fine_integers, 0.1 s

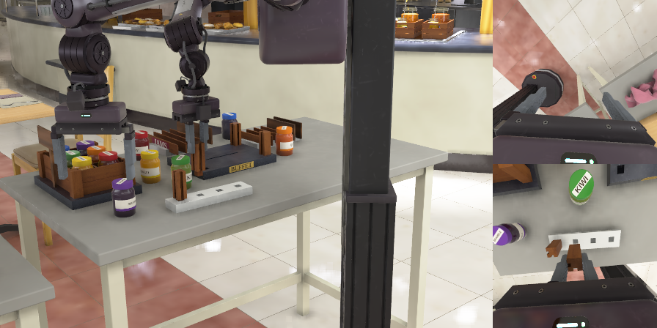R 305 -80 149, 1 1 -100, -77 -64 -2, 25. L 401 423 244, 0 0 -100, 100 -2 0, 110. Base. Camera 45 1484 586, 8 -95 -29, -100 -8 -2
30472,-7972,14853,-28307,13254,-28,2515,40079,42290,24384,22421,22003,-35,11000,0,0,0

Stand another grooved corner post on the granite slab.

31156,-10124,17635,-29030,11768,133,1499,40060,42316,24365,22419,22004,-33,11000,-2,0,2
